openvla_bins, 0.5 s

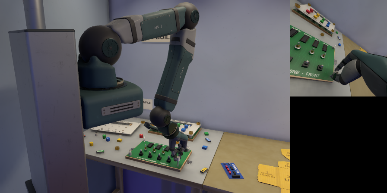R 136 249 969, 1 96 26, 79 -17 59, 3, tips 16 33 124, 16 55 125, 6 45 63. Base. Camera 550, -1 -97 -26

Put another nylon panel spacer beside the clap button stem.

128 134 130 128 128 128 0 128 129 128 128 127 128 128 128 128 128 128 128
